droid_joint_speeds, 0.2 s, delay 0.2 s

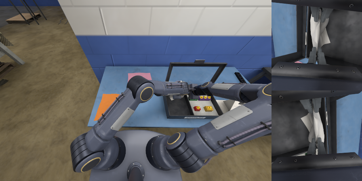R joints 47 26 15 106 4 21 -135, 470 -410 111, 45 15 -88, 89 -2 46, 5. L joints -52 78 9 57 -52 48 -8, 471 -318 110, 45 -16 -88, -89 2 -46, 4. Torso joints 590. Base. Head 0 54. Camera 45 -3 744, 58 0 -81, 0 -100 0

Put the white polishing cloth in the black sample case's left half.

[0.07, -0.01, -0.01, 0.09, -0.01, -0.01, -0.03, 0.94, -0.03, 0.00, 0.01, 0.10, 0.02, -0.03, 0.08, 0.94, 0.000, 0.000, 0.000, 0.00, 0.00, 0.00]
